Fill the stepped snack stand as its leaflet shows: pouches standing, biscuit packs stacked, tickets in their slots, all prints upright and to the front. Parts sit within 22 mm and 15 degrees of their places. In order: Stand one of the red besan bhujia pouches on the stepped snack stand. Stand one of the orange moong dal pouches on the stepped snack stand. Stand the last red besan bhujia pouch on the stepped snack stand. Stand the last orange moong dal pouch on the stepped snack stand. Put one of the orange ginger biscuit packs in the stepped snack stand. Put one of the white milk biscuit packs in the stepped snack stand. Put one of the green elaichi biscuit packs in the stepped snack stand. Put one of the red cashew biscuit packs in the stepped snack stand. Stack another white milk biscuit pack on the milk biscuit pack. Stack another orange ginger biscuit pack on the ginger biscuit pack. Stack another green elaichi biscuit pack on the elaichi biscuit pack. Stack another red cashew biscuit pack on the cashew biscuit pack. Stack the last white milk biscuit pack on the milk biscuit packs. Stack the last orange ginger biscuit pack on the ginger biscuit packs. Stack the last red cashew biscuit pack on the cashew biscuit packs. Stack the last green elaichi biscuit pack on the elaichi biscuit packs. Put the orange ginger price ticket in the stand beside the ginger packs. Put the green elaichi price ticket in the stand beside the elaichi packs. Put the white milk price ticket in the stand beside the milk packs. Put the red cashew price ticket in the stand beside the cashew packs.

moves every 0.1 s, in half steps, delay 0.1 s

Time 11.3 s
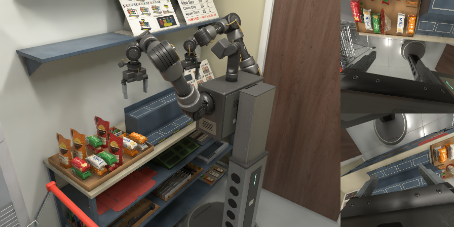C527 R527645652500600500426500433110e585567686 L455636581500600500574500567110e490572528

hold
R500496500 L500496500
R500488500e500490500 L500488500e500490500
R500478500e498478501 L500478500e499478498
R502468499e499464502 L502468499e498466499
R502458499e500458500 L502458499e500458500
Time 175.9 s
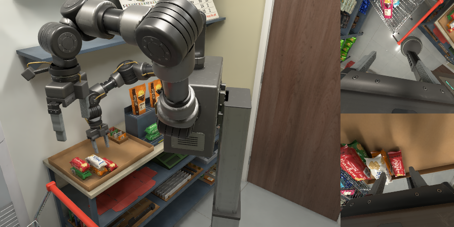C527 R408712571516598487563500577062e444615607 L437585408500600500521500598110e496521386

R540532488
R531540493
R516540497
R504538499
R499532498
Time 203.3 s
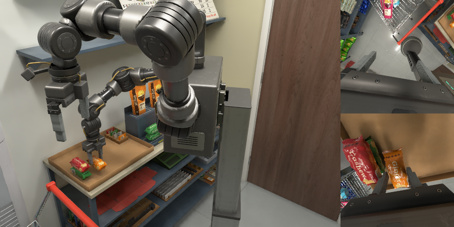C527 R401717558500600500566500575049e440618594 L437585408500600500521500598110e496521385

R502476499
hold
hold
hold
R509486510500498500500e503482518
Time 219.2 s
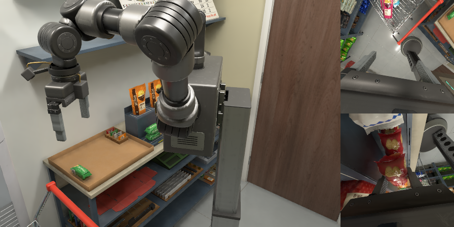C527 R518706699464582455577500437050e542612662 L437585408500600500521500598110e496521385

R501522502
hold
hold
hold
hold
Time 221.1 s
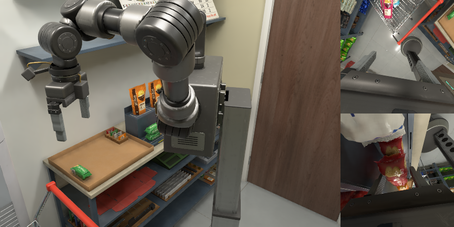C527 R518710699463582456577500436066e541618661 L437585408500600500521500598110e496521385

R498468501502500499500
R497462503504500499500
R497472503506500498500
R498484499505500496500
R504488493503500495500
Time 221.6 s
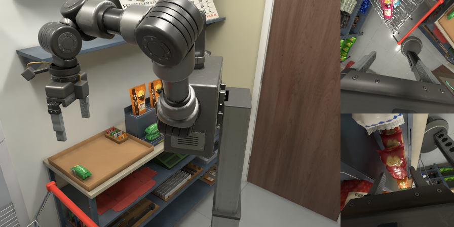C527 R518704700464584459577501436066e543608662 L437585408500600500521500598110e496521385

R505490488503500495500
R503490491505500496500
R502488493505500496500
R503488491503500495500
R502486491503500495500
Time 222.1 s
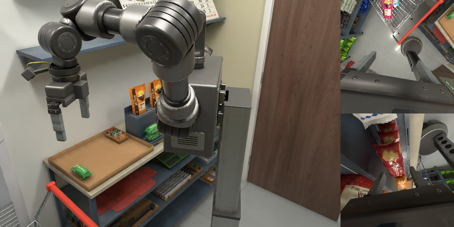C527 R519701698467586462577501436066e544604662 L437585408500600500521500598110e496521385

R498488492503500497500
R498488494503500497500
R500488494503498495500
R496480472508498491500e546484493
R487468441513498488500e593480476
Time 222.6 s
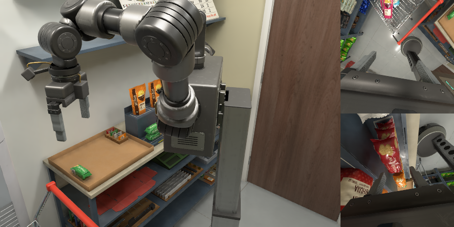C527 R519698696471589465577500436066e550602661 L437585408500600500521500598110e496521385

R478456421517494487503e603480469
R453470406516486489500e565494479
R427492397510478493500e515502495
R411512397507474496500
R406520397507474496500
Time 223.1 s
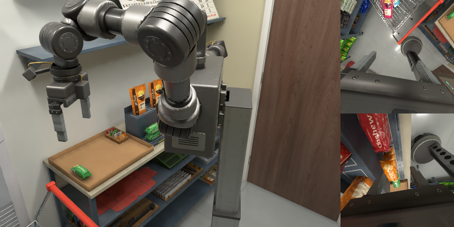C527 R510691675482595474582500443069e564600657 L438585407500600500521500598110e496521385

R410520395507472496500
R415518396509470495500
R414518394509468495500
R413518392511468497500
R413518397511468497500
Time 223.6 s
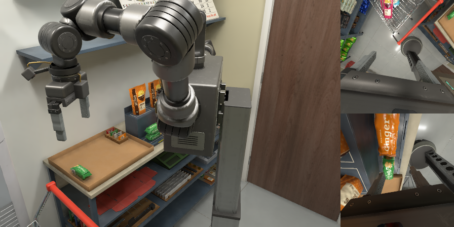C527 R486697649493597479594500467069e546600662 L437585408500600500521500598110e496521385

R411518399511466497500e354506502
R412518401512466498500
R411516399513464500500
R413516399513464500500
R409516400513464500500
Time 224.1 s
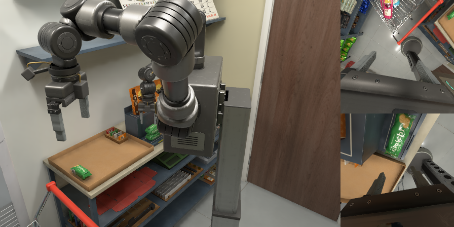C527 R461702619500599490600500500069e499604658 L437585408500600500521500598110e496521385

R402518404513464502500e340514420
R400518409513464502500e352508409
R394516413514464504500
R391516414512466505500
R393516415512468507500
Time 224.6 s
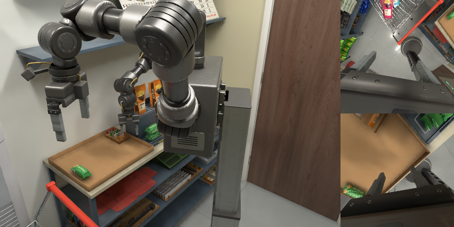C527 R435707595500600502595500533069e462607635 L437585408500600500521500598110e496521385

R393518415512468507500
R391518416511468507500
R392516418511470507500e432506376
R389516416509470508500
R390516418509472508500
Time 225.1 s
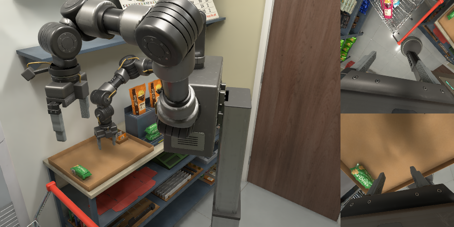C527 R409711575494599510583499556069e444610609 L437585408500600500521500598110e496521385

R395516421506476507500
R403514427506480507500
R425512443504486507500
R446508460502490506500
R470504482501494504500
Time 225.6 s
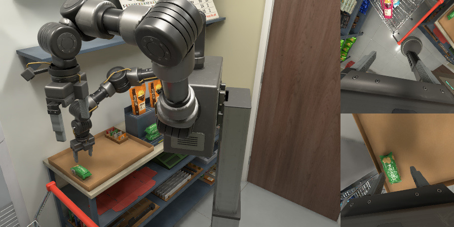C527 R384715555487598514570499571069e436615576 L437585408500600500521500598110e497521386

R486502496
hold
R499502502
hold
hold
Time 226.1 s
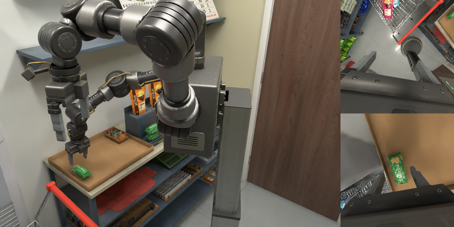C527 R380715552485598514568500573069e437617569 L437585408500600500521500598110e496521386

R500502500
R502514499500498500500
R505532496500494500500
R505548496500492500500
R503556497500492500500
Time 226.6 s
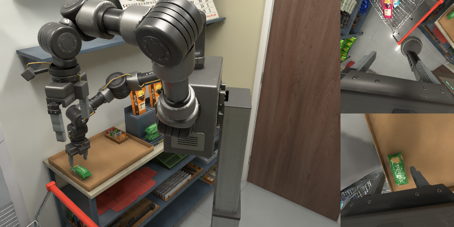C527 R380719552484598514567500574069e437620568 L437585408500600500521500598110e496521385

R501554498
R499546498
R500538500
R501534502
R500522500
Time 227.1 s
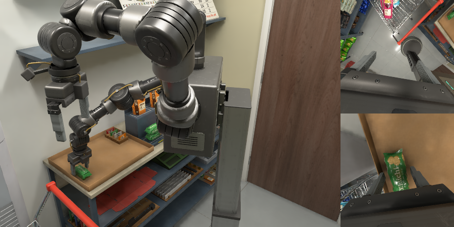C527 R381732551484598513564500577069e442633558 L437585408500600500521500598110e496521386

hold
hold
R501500502500500500460
R501500502500500500460
R500498500500500500460
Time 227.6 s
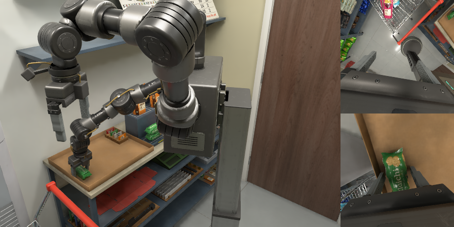C527 R380734551484598513564500577069e443634556 L437585408500600500521500598110e496521386

R500498500500500500467
hold
R500500500
R500498500
R502486499
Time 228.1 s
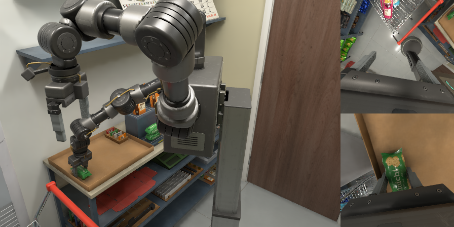C527 R380734551484598513564500577050e443634556 L437585408500600500521500598110e496521385

R501468502
R498448501
R500438500
R502442499
R502456499
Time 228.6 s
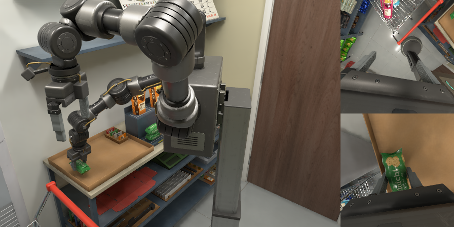C527 R380722551484598513564500577050e438622567 L437585408500600500521500598110e496521385

R502476499
hold
hold
hold
R517496516500504500500
R536492531500512500500e497478559
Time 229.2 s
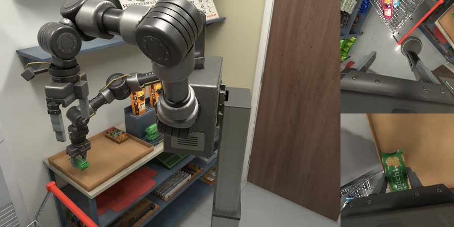C527 R381719551484598513564500577050e437620571 L437585408500600500521500598110e496521386

R562486554500522500500
R583484569500530500500
R597480581500538500500
R605478585499546498500
R607478587499552498500e537486610
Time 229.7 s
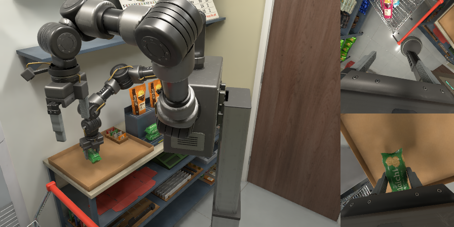C527 R400715568487598517582501558050e441614599 L437585408500600500521500598110e496521385

R607478587499554498500e541484601
R607478587499556498500e540468590
R607478587499558498500e544470585
R610478588501560498500e547464582
R607480587501560498500e556470583
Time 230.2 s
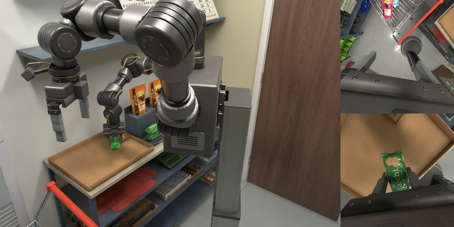C527 R425710588495598520599501517050e450609620 L437585408500600500521500598110e496521385

R606480587499558498500e567472584
R604482590499558498500
R602484595499556498500
R597488600499552498500
R587492603499546498500
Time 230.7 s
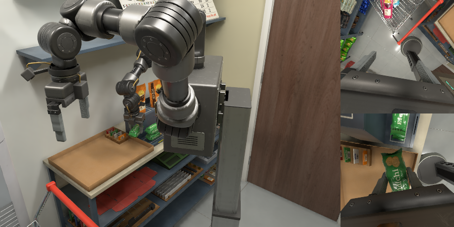C527 R452705611506598519594501465050e470603643 L437585408500600500521500598110e496521385

R580494606499542498500
R560498597502530499500
R542504585502520499500
R525512561
R515522542
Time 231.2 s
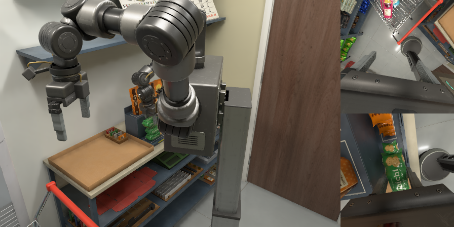C527 R471705639513598516577500437050e500602659 L437585408500600500521500598110e496521385

R507528525
R505530515
R502518508
R501506502
hold
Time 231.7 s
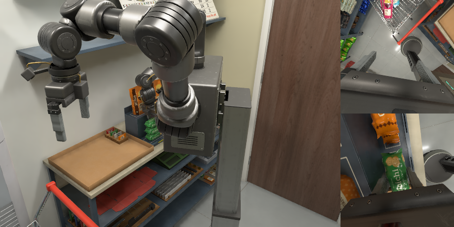C527 R473710644513598516577500437050e502604660 L437585408500600500521500598110e496521385

hold
hold
R500502500500502500516
hold
R500502500500500500500
hold
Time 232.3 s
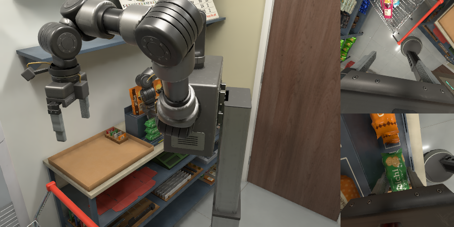C527 R473710644513598516577500436059e502604660 L437585408500600500521500598110e496521385

hold
hold
R500488500
R500472500
R499452498
R500438492
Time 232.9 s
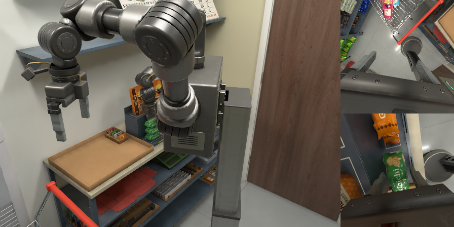C527 R473707644513598516577500436066e504602660 L437585408500600500521500598110e496521385

R491440471500486500500
R478454440503460497500e445476485
R460478416505438496500e402482467
R445504408507428496500e371488447
R434520418507426496511e375502439
